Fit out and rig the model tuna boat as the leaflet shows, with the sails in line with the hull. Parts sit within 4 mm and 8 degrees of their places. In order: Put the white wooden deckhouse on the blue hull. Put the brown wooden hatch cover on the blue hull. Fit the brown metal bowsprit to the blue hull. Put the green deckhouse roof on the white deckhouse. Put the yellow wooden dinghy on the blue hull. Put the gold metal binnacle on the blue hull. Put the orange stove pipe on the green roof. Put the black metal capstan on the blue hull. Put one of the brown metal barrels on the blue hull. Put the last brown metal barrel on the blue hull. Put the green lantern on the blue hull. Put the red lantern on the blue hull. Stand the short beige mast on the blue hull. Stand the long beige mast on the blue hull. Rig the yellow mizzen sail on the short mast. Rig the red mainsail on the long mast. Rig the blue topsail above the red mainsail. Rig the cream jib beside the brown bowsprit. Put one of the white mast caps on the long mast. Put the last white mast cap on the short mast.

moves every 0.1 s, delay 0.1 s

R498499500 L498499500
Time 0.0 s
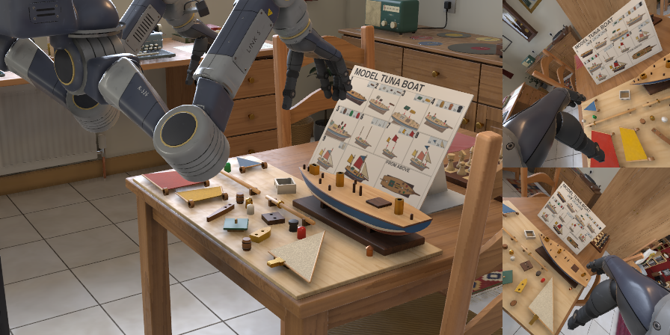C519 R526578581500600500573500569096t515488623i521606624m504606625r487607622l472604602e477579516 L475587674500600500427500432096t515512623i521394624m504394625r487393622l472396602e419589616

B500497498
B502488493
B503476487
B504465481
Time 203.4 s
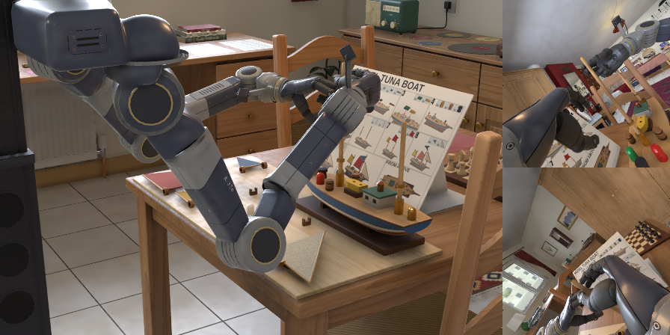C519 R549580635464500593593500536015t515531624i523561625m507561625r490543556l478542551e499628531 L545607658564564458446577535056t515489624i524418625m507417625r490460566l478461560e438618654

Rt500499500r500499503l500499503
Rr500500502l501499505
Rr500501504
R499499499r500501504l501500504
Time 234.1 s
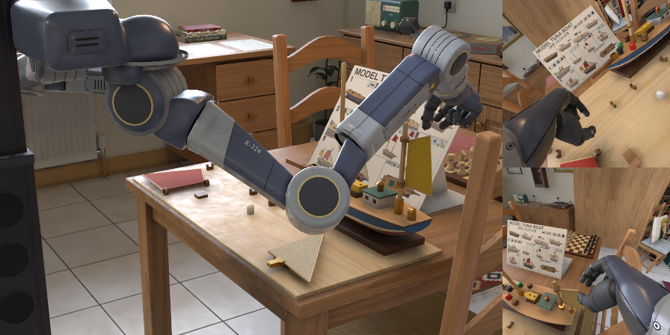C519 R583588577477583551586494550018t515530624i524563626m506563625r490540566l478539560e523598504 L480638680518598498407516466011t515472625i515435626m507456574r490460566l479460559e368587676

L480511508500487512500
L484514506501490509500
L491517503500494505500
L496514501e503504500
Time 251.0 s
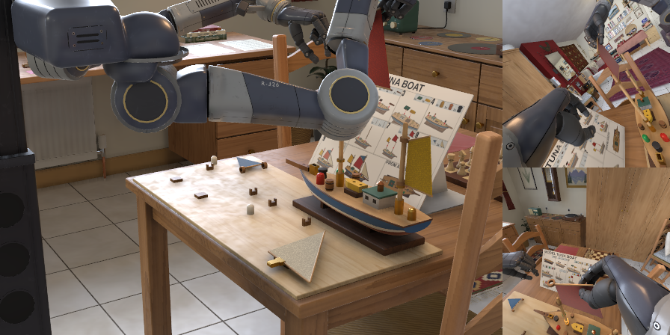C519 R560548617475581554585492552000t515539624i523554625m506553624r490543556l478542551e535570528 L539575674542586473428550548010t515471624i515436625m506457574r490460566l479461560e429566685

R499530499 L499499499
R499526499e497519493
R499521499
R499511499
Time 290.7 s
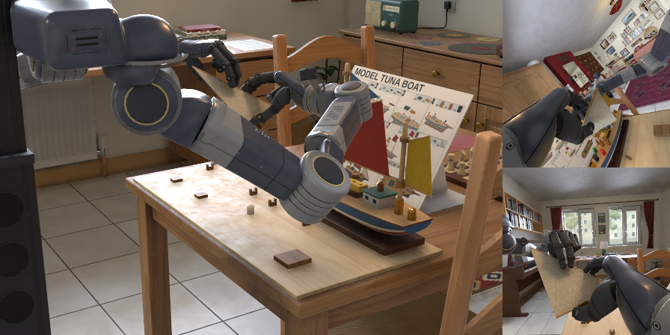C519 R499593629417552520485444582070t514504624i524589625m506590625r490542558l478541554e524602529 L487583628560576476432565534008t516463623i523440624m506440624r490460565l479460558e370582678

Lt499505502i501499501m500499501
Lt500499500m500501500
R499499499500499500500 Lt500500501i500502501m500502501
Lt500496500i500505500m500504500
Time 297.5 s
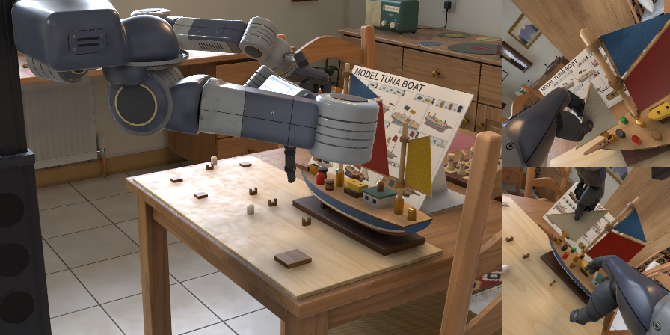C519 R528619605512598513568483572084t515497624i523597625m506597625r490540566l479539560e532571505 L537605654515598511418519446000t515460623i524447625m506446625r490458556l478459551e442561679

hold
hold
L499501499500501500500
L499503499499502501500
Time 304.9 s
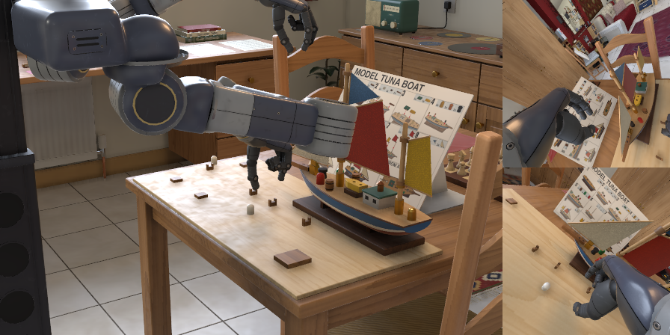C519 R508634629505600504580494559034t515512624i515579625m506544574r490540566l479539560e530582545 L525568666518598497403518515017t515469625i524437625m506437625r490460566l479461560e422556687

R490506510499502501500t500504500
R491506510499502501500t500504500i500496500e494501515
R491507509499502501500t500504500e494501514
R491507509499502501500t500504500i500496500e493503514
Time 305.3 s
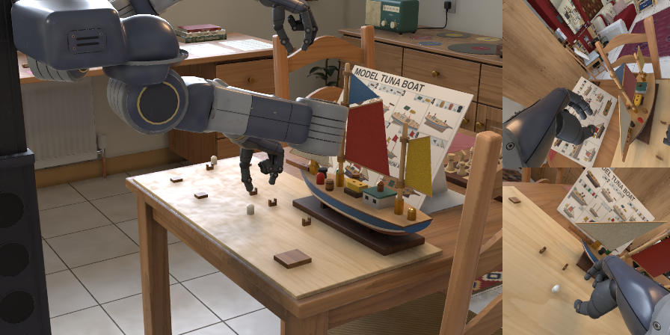C519 R504638633503600502582496557027t515517624i515574625m506543574r490540566l479539560e527583552 L525568666518598497403518515017t515469625i524437625m506437625r490460566l479461560e422556687

R491506510499502501500t500504500i500496500e492505514
R491506510500502501500t500504500i500496500e492503514
R491507509500503501500t500504500i500496500
R491509509499502501500t500504500
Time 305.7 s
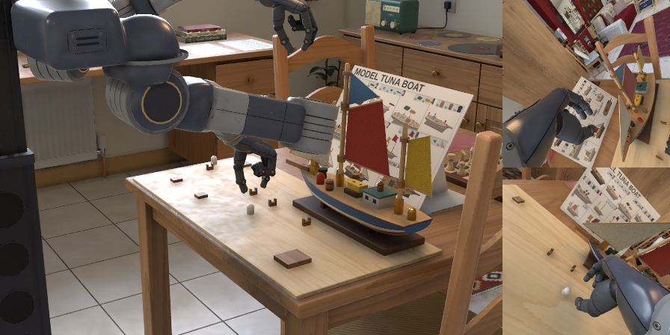C519 R501641638501600501584499554020t515521624i516570625m506543574r490540566l479539560e524585558 L525568666517598497403518515017t515469625i524437625m506437625r490460566l479461560e422556687

R494513506500501501500t500501500i499500500
R497515502t500505499i500495499m500500498r500500499l500500499
R499510499t500503500i500499500m500500499r499500500l501500500
R499503499500500500500t500503500i500497500
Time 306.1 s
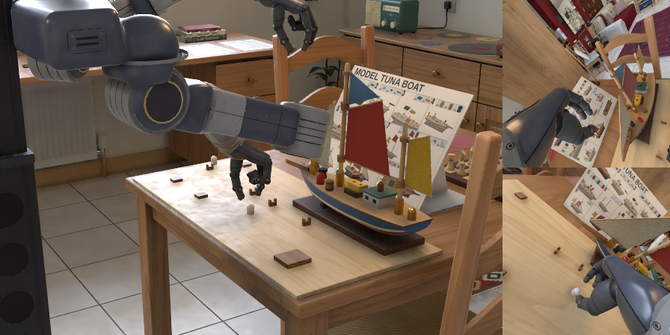C519 R498647640500600500585500553014t516526624i515567625m506543573r490540566l479539559e521588562 L525568666518598497403518515017t515469625i524437625m506437625r490460566l479461560e422556687

R500500499t499500500i499501500m500500501r500500501
hold
Ri500501500
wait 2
R500499498
hold
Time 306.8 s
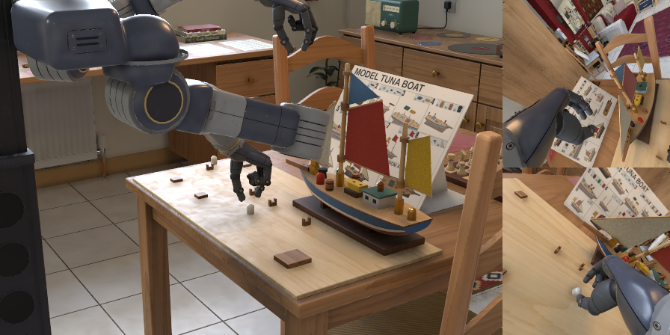C519 R498647640500600500585500553014t515526624i515567625m506543574r490540566l479539560e521588562 L525568666518598497403518515017t515469625i524437625m506437625r490460566l479461560e422556687

hold
R500499499
hold
R500502499
R500507499
R500510498t500502500i500499500r500500499
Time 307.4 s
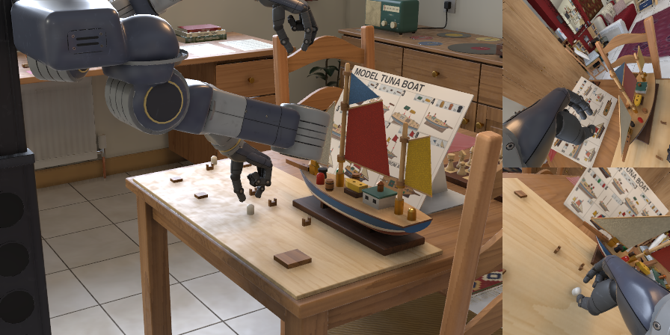C519 R499648640500600500585500553014t515526624i515567625m506543574r490540566l479539560e521588561 L525568666518598497403518515017t515469625i524437625m506437625r490460566l479461560e422556687

R499511498t501505499i501495499m500500498r500500497l500500498
R499511499t501500500i500499500m500500501r500500499l499500500e498503501
R499511499t500504499i500496499m500500499r500500499l500500499e498503501
R500508499t500499501i499500501m500500501r500500502l500500501e499503500
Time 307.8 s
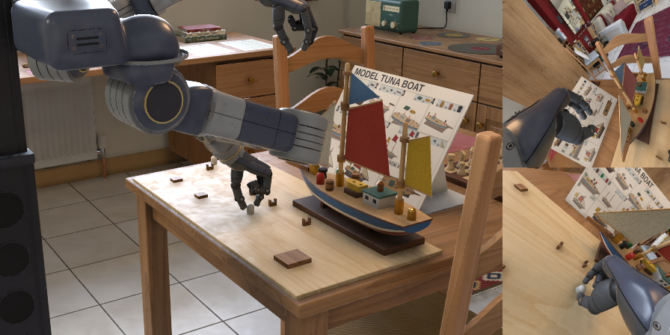C519 R499653640500600500585500553010t516529624i516565625m506543574r490540565l478539559e520591561 L525568666518598497403518515017t515469625i524437625m506437625r490460566l479461560e422556687

Rt500501500i500499500r500500501
R500500499t500499501i500501501r500500501
Rt500503499i500497499r500500499
Rt500502500i500498500r500500501
Rt500504500i500496500
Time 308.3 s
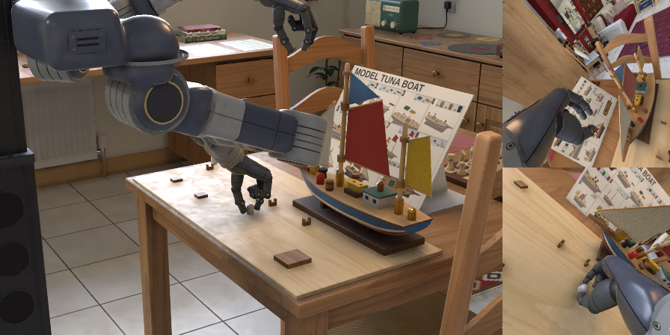C519 R499655640500600500585500553009t515530624i516564625m506543574r490540566l478539559e520591561 L525568666518598497403518515017t515469625i524437625m506437625r490460566l479461560e422556687

Rr500500501
Rt499503500i500496500
Rt500501499i500497499r500500499
Rt500503499i500496499m500500498r500500497l501501498
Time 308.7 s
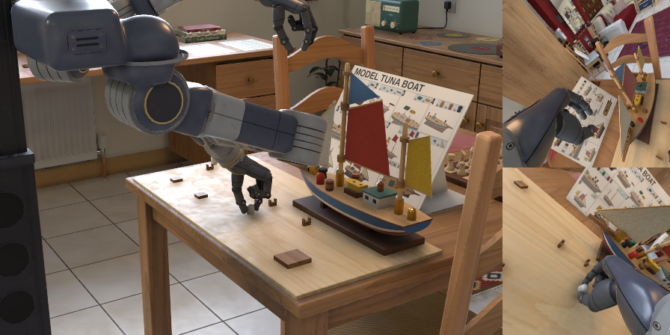C519 R499654640500600500585500553005t515532624i515562626m506543574r490540566l478539560e520591561 L525568666518598497403518515017t515469625i524437625m506437625r490460566l479461560e422556687

Rt501505499i501495499m500500497
Rt501506499i501495499m500500497r500500497l501500497
Rm500500497r500500497l500500498
Rm500500497l500500498
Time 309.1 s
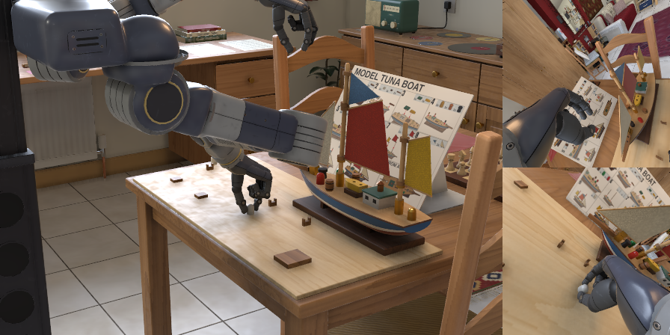C519 R499655640500600500585500553004t515532624i516560626m506543571r490540563l479540557e520591561 L525568666518598497403518515017t515469625i524437625m506437625r490460566l479461560e422556687

R500498499m500500497r500501498l500501498
R500489499r500501498
R502478498m500500498l500501498
R507468496500498500500i500495498r499501498e510484494
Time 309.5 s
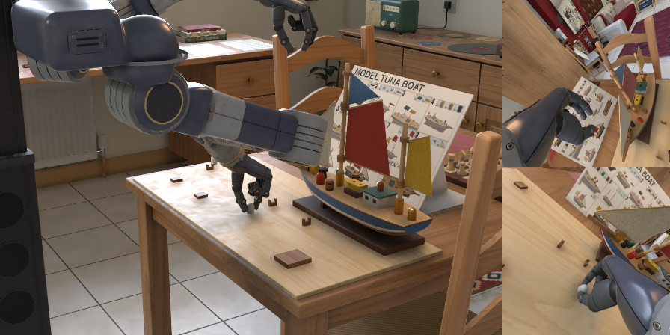C519 R499653640500600500585500553004t515533624i516560626m507544568r490541561l479540555e520591561 L525568666518598497403518515017t515469625i524437625m506437625r490460566l479461560e422556687

R513462494500496500500e514479489
R518457493500494500500e516478483
R520455492500493501500e516477480
R520454492500493501500e515477479
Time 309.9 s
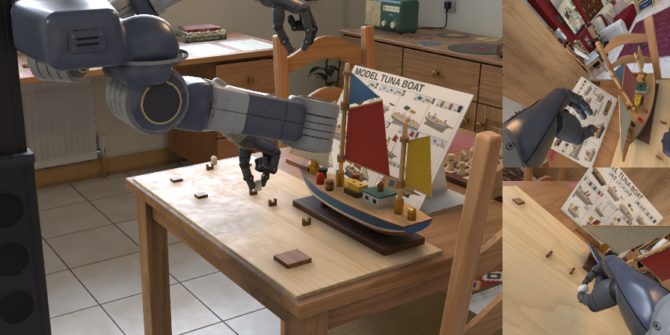C519 R504637638500600500582500557004t515533624i516560625m507544567r490541559l478541553e525583557 L525568666518598497403518515017t515469625i524437625m506437625r490460566l479461560e422556687

R520453492501493500500e513478479
R520453492501493500500e511477480
R520453492500493500500e509478481
R520453492500493500500e507480482
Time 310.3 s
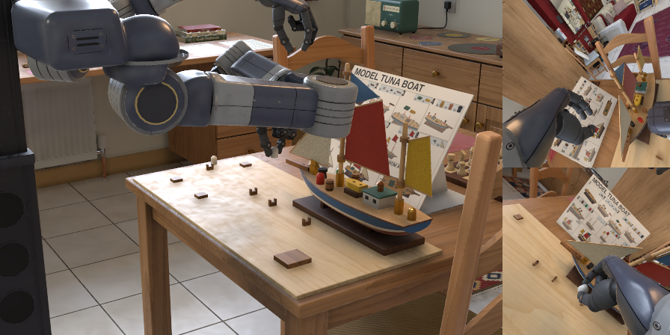C519 R513617635499600501575500566004t515533624i516560625m507544567r490541559l478541553e531572548 L525568666518598497403518515017t515469625i524437625m506437625r490460566l479461560e422556687

R521454492500493501500e506481482
R521454492500493501500e505481485
R520454492501493500500e503481486 Le502501499
R520454492501493500500e502482487
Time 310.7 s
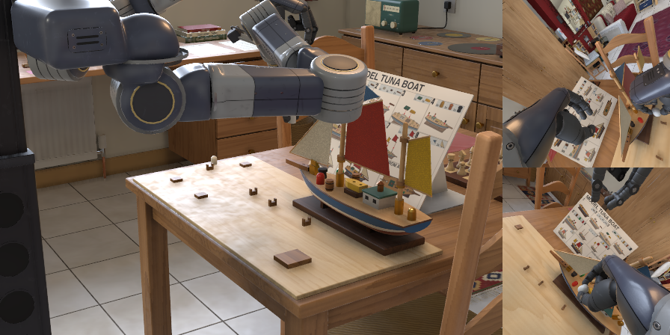C519 R522597632499600501568500573004t515533624i516560625m507544567r490541559l478541553e533563540 L525568666518598497403518515017t515469625i524437625m506437625r490460566l479461560e422555687

R520453492500493500500e501484490
R520453492500493500500e500483493
R521456492500493500500e499484495
R526460498501493500500e498486500
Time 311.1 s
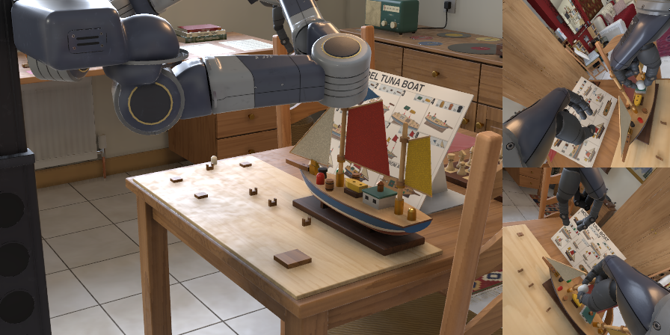C519 R531576629499600501560500580004t515533624i516560625m507544567r490541559l478541553e534555536 L525568666517598497403518515017t515469625i524437625m506437625r490460566l479461560e422555687

R530467505501493501500e497489507
R533481512500493501500e496493515
R532495516500494500500e496499518
R521506513e498504512
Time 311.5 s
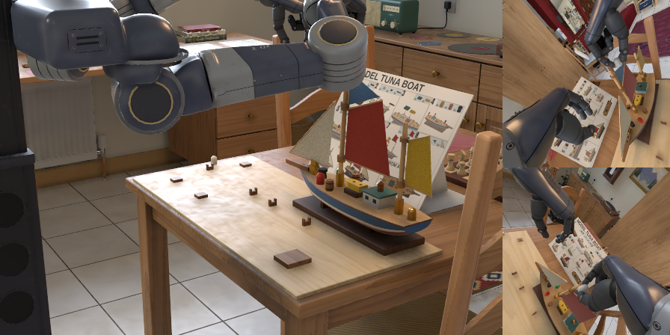C519 R544563631497600502551500586004t515533624i516560625m507544567r490541559l478541553e533550539 L525568666518598497403518515017t515469625i524437625m506437625r490460566l479461560e422555687

R509511506501499499500
R502508500
R500503498
hold
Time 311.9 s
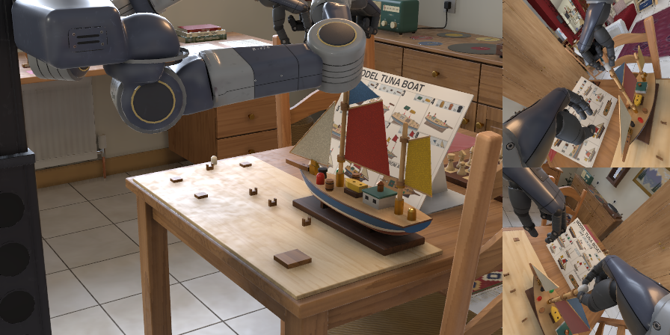C519 R550566635497600502548499588004t515533624i516560625m507544567r490541559l478541553e532552541 L525568666517598497403518515017t515469625i524437625m506437625r490460566l479461560e422555687

hold
R499502499
R498503500
R498504499
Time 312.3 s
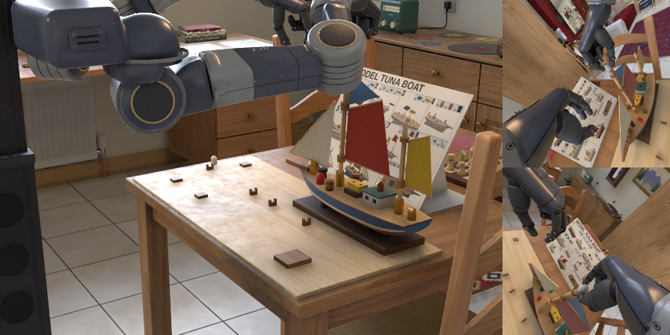C519 R550566635497600502548499588004t515533624i516560625m507544567r490541559l478541553e532552541 L525568666517598497403518515017t515469625i524437625m506437625r490460566l479461560e422555687

R498504499
R499504499
R499504499
hold
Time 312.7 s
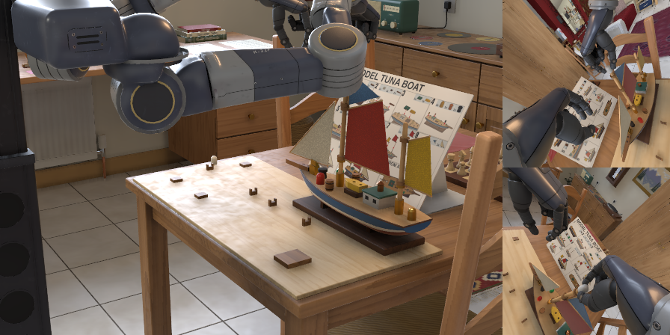C519 R550568635498600502548499588004t515533624i516560625m507544567r490541559l478541553e533553541 L525568666517598497403518515017t515469625i524437625m506437625r490460566l479461560e422555687

hold
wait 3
R498499499
hold
hold
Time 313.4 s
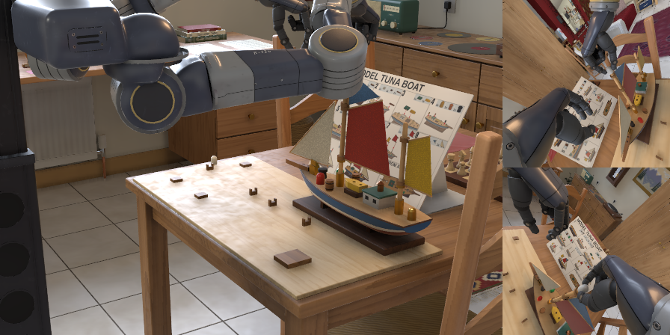C519 R550569635497600502548499588004t515533624i516560625m507544567r490541559l478541553e533554541 L525568666517598497403518515017t515469625i524437625m506437625r490460566l479461560e422555687

hold
R499504499
R499508499i500497499
R499506499t500502500i500499500
Rt500499500i500501500
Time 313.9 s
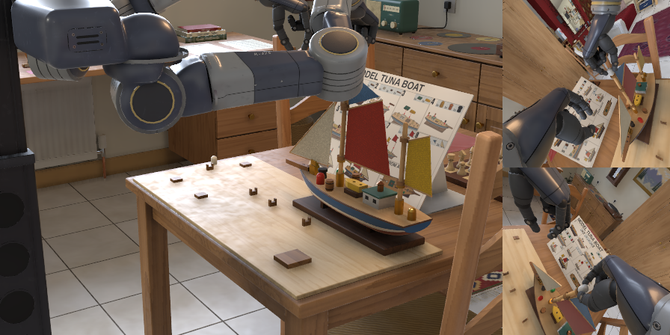C519 R549571635497600502548499588004t515533624i516560625m507544567r490541559l478541553e533555541 L525568666518598497403518515017t515469625i524437625m506437625r490460566l479461560e422555687

Rt500497500i500502500
Rt500496500i500503500
Ri500503500
Rt500498500i500503500m500500502r500500502l500500502
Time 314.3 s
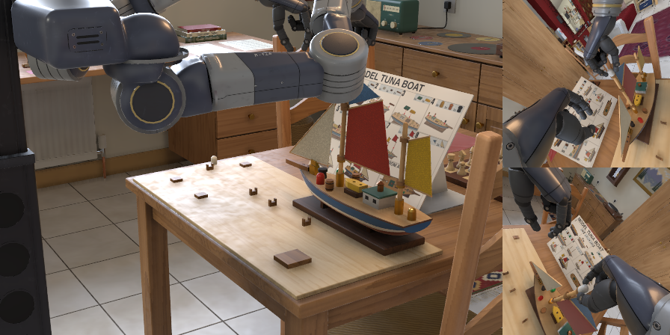C519 R549571635498600502548499588008t515530624i516563625m507544567r490541559l478541553e533555540 L525568666518598497403518515017t515469625i524437625m506437625r490460566l479461560e422555687

Rm500500505
Rt500499500l501498503
Rm500500505r500500502l501498503
Rm500500502
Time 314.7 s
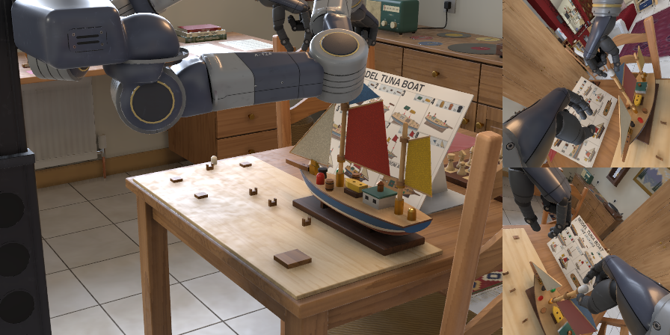C519 R549571635497600502548499588011t515528624i516566625m507543571r490541561l478540555e533555540 L525568666517598497403518515017t515469625i524437625m506437625r490460566l479461560e422555687

Rm499500502r500500502l500500502
Rr500500502l500500502
Rm500500501r500500502
Ri499500500r500500502 Lt500505501i500494502m500503498
Lt500518502i498480503m499514486
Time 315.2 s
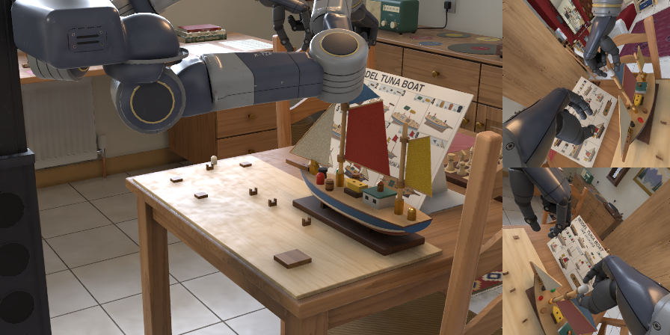C519 R549571635497600502548499588012t515528624i516566625m506543574r490541564l478539559e533555540 L525568666517598497403518515018t515469625i524437625m506437625r490460566l479461560e422555687

Rr500499501 Lt500532501i495467501m499518469
Rr500499501 Lt500535498i495467497m501514459
Lt500525496i494479495m501505467
Li495491497m501500483
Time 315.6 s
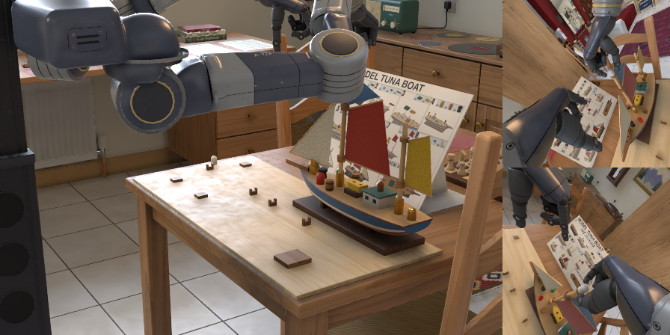C519 R549571635498600502548499588012t515528624i515566625m507543574r490540566l478539559e533555540 L525568666517598497403518515060t515504625i519400626m506457586r490460566l479461560e422555687

Lm500500493
hold
hold
Li500499500
R499495499 L496504503t500499500i500501500
